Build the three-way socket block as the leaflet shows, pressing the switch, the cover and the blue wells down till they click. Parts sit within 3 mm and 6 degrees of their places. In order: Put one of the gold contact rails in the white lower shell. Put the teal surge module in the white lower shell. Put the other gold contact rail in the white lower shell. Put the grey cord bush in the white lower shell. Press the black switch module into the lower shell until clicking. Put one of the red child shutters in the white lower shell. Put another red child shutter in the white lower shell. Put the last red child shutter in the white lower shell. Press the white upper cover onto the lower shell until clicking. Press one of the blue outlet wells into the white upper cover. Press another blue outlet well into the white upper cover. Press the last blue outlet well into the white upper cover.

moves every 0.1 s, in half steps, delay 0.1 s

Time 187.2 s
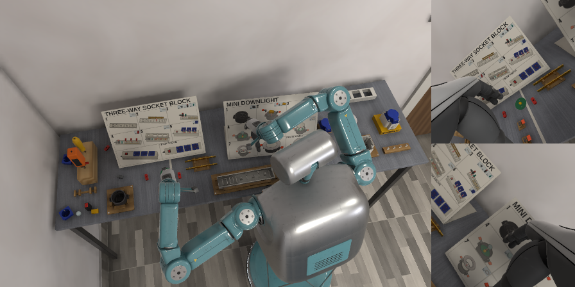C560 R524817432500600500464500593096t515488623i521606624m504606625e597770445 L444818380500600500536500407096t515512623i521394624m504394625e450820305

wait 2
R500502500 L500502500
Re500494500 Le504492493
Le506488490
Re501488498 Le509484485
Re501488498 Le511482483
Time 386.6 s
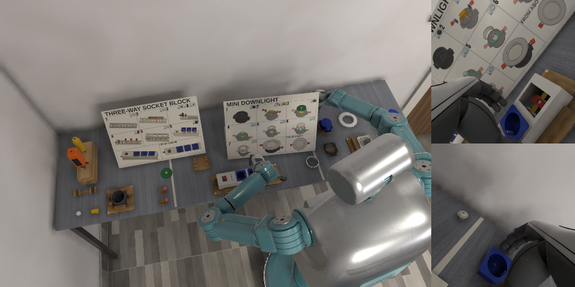C560 R608871509485599499491500600067t515506624i521588625m504588625e658799430 L526858413484599497509498400064t515493625i522414626m504414626e484812340

L494496498505500473500
L496498500503500483500
L498500499
hold
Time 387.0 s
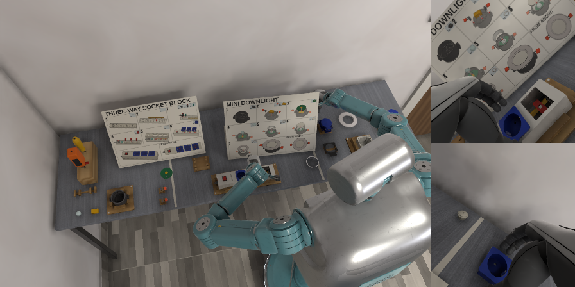C560 R608871509485599499491500600067t515506624i521588625m504588625e658799430 L526857413500600500509500400064t515493625i522414626m504414626e480810333

hold
Lt500498500i500502500m500503500
Lt500493500i500508500m500509500
Lt500489500i500511500m500512500
Lt500490500i500512500m500513500
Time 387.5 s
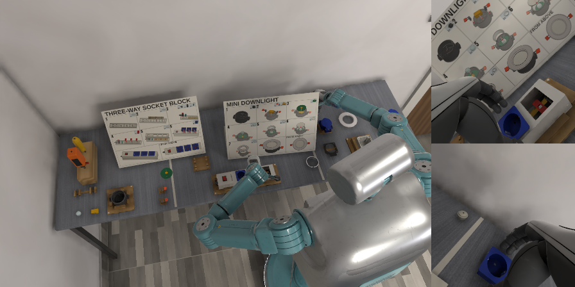C560 R608871509485599499491500600067t515506624i521588625m504588625e658799430 L526857413500600500509500400055t515489625i522419626m504420626e480810332

Lt500490500i500505500m500506500
Lt500497500i500506500m500505500
Lt500496500
Lt500499499i500502499m500502499
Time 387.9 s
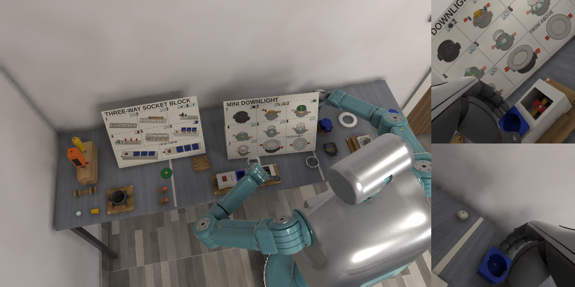C560 R608871509485599499491500600067t515506624i521588625m504588625e658799430 L526857413500600500509500400035t515479625i521428626m504429626e480810332

Lt501493499i499504499m500503499
Lt500498500i500502500m500501500
Lt500495499i500504500m500501500
L500504500t500501500i500499500m500499500
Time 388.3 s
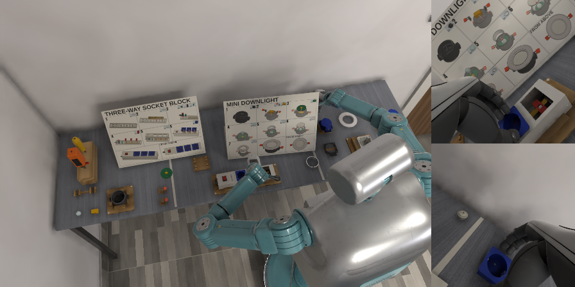C560 R608871509485599499491500600067t515506624i521588625m504588625e658799430 L526857413500600500509500400028t515475624i521432625m504432625e480810332

L500510500i500498500m500499500
L500512500
L500512500
L498516499
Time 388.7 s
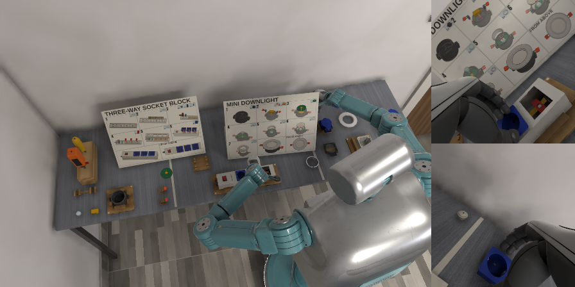C560 R608870509485599499491500600067t515506624i521588625m504588625e658799430 L526858413500600500509500400028t515475624i521432625m504432625e480810332

L498522499i500498501
L498526499i500497501m500498501
L499530497t500500501
L498530496i500495501m500497501
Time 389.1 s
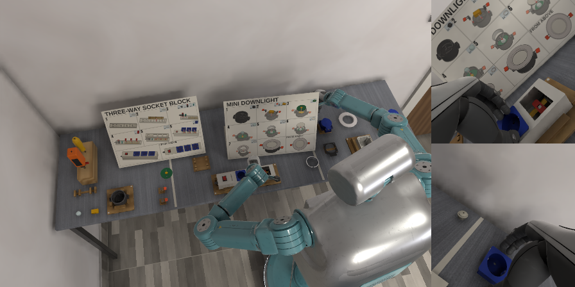C560 R608870509485599499491500600067t515506624i521588625m504588625e658799430 L526858413500600501509501400028t515477624i521433625m504433624e481810332

hold
Lm500497501
Li501495502
Rt500504500i500497500m500497500 L497526498t501503501i501491502m500494501
R498500503t500506500i500494500m500495500 L497508498t501510501i501484501m500487501
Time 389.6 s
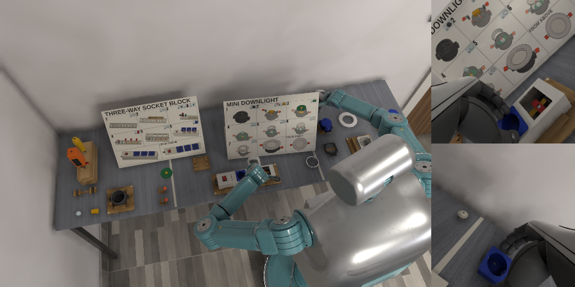C560 R608870509485599499491500600067t515506624i521588625m504588625e658799430 L526859413500600500509500400029t515476624i521433625m504431625e481810332

L496486495t501517500i501475500m500480500
R499498502t500505500i500495500m500495500 L485458490500502500500t500519499i500470498m499477499e478470493
Rt500504500i500495500m500496500 L470434481t500510499i500488499m500490499
Rt500504500i500495500m500496500 L443434464500504500500i499502500m500500499
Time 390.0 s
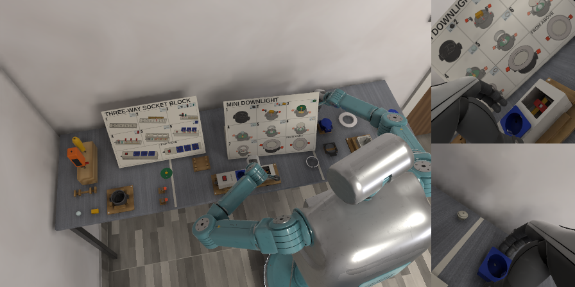C560 R608871510485599499491500600057t515511624i521582625m504583625e658799430 L526856412500600500509500400058t516488625i522414626m504415626e479808332

Rt500504500i500495500m500496500 L421444450500506500500i500508501m500505500
Rt500504500i500495500m500496500 L409456442500506500500t500499500
Rt500499500i500501500m500496500 L407466441500504500500
Ri500501500m500496500 L416476447500504500500i500501500
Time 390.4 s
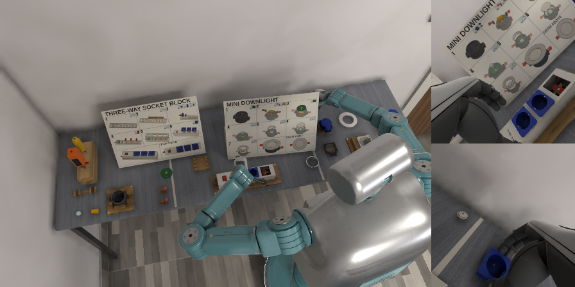C560 R608870509485599499491500600048t515515624i521577625m504578625e658798430 L509842402500600500505500400067t515494624i521412625m504412625e469792317

Rt500505500i500497500m501500500 L431484456
Rt501512499i500493499m500499500 L459490474500502500500
Rt501516498i500491499m500498500 L486498491
Rt501514498m500497499
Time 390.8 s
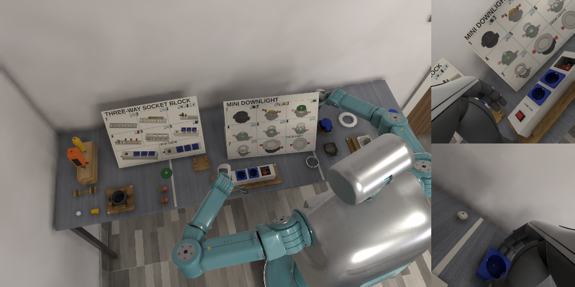C560 R608870509485599499491500600047t515515624i521576625m504577625e658798430 L495838393500600501503501400066t515494624i521413625m504412625e467777302

R502498501t501514498i499490499m500495499
R502486501
R502474501500498500500
R506472502500486500500t501512498i500491498m500495499
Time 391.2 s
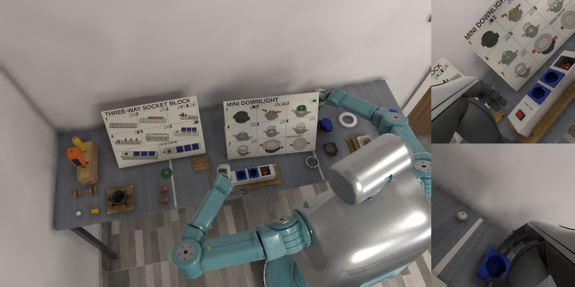C560 R608869510485599499491500600040t515519624i521574625m504575625e659798430 L494838393500600501503501400066t515494624i521413625m504412625e467777302

R513472506500472500500t501512498i500491498
R514474509500466500500
R516474508500466500500
R515474507500466500500
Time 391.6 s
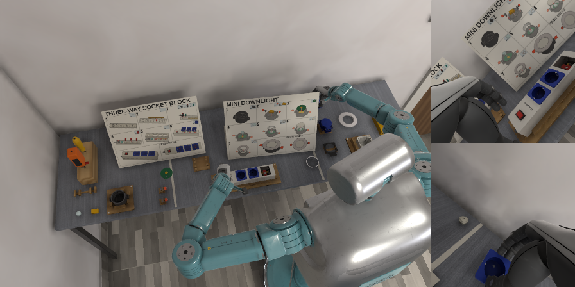C560 R610863510485599496474500597038t515520624i521572625m504573625e663795431 L494838393500600501503501400066t515494624i521413625m504412625e467777302

R516472505500466500500
R514458490500476500500t502514498
R515444469501486498500
R522436443503490495500e596462487
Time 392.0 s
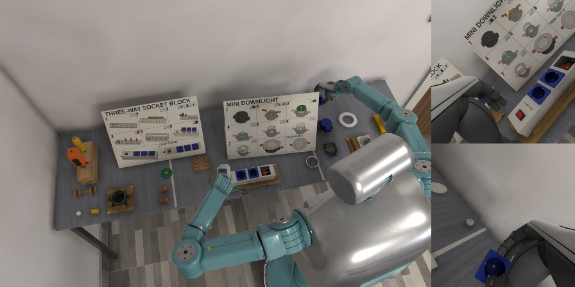C560 R613856510486599493453500588037t515520624i521571625m504573625e666793432 L494838393500600500503501400066t515494624i521413625m504412625e467777302

R529436421503492495500e607458478
R530440408503492495500
R529448405503492495500
R518470405501496498500
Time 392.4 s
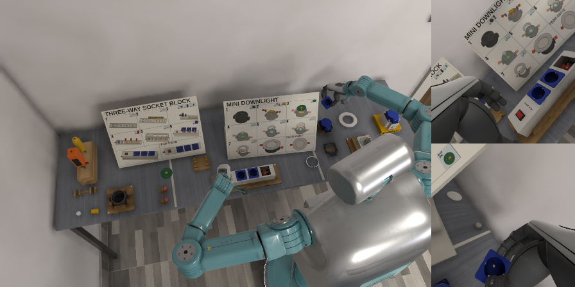C560 R618842495490599496447499585037t515520625i521572625m504573625e688785427 L494838393500600501503501400066t515494624i521413625m504412625e467777302

R506496404497504501500
R496508394497510501500
R491510383499510502500
R482510379499510502500
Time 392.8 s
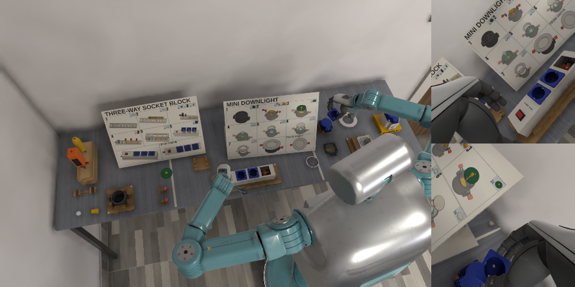C560 R620839474491600496449499586037t515520625i521572625m504573625e700782419 L494838393500600500503500400066t515494624i521413625m504412625e467777302

R469510381497512501500
R449508390496512502500e476524511
R430506401498512503500e446536530
R408502428499512502500
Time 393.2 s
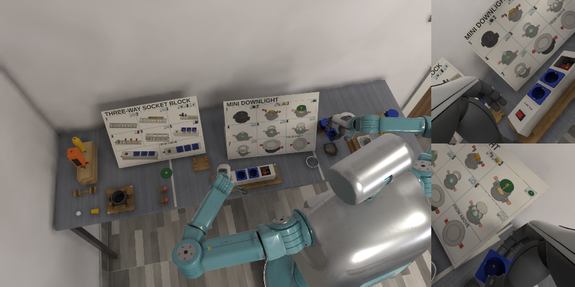C560 R613841448490599497457499590037t515520625i521572625m504573625e701786416 L494838393500600501503501400066t515494624i521413625m504412625e467777302

R391500452497512501500
R380500465497510501500
R379502466499510502500e359540532
R381506463499512502500t503514497m500497500e359532517
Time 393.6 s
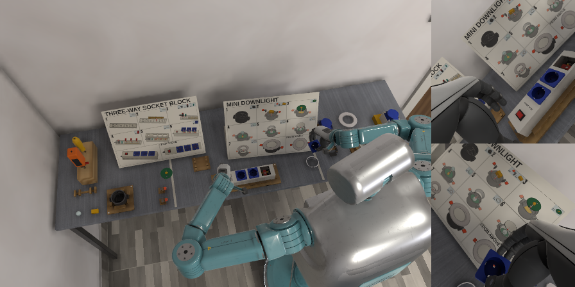C560 R591841436488599497465499594037t515520625i521572625m504573625e678798426 L494838393500600500503500400066t515494624i521413625m504412625e467777303

R385510458499512502500e362530500
R385512453499510502500e366528484
R387516447499510502500e371526473
R390520445498512503500e378522461
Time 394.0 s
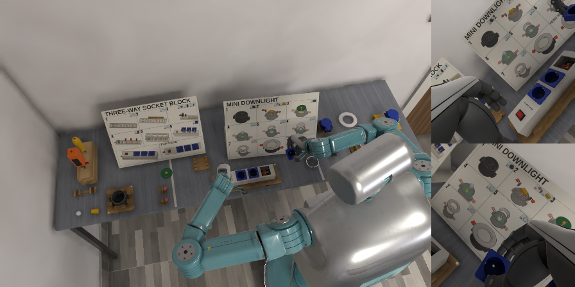C560 R565843428487599497473500596037t516520625i521572625m504573625e648804427 L494838393499600500503500400066t515494624i521413625m504412625e467777303

R395528445498512503500e389518451
R415538455501508503500e414516453
R439542469501506503500e443516459
R470528484
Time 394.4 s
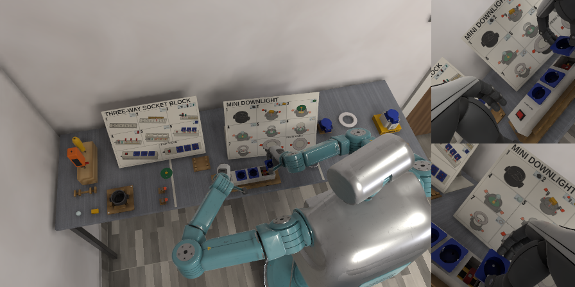C560 R545848418486599497481500598037t516520625i521572625m504573625e624808418 L494838393499600500503500400066t515494624i521413625m504412625e467777303

hold
R500502500
hold
hold
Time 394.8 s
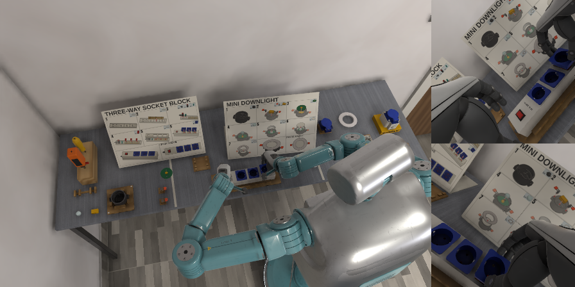C560 R539853415485599497483500598037t516520625i521572625m504573625e620809415 L494838393500600501503501400066t515494624i521413625m504412625e467777302

R501502506491502499500e501490510
R504504509482504498500e505480518
R504504512479504499500e509484515
R502504511479502499500
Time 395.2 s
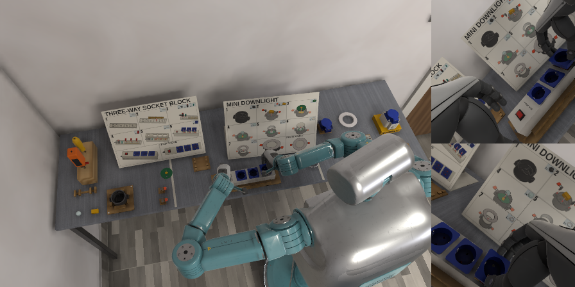C560 R539854416485599491484506599037t516520625i521572625m504573625e621807417 L494838393500600501503501400066t515494624i521413625m504412625e467777302

R501506506
R501510503496500500500
hold
hold
